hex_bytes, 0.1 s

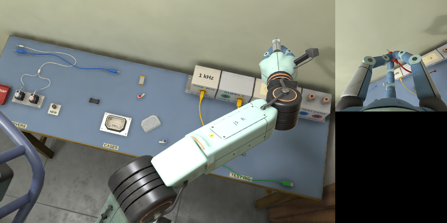R 296 876 485, 18 50 85, 26 81 -53, 2, tips 0 -4 144, 11 5 146, -10 4 146. Base. Camera 1323, 1 94 33, 100 -1 0

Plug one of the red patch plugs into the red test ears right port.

8A78F283E7D081084BD7F800800800800800800800800800800800800
